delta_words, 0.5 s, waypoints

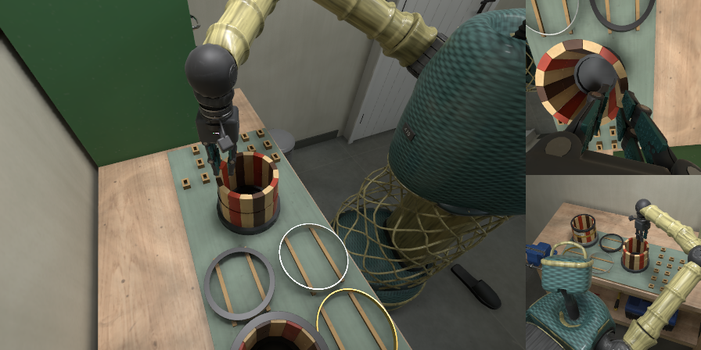R -88 449 423, -1 100 1, -100 -1 0, 22. Base. Camera 653, 1 76 65, 100 -1 0

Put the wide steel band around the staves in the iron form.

R right 189 up 11 near 65 ccw 21 B500500500
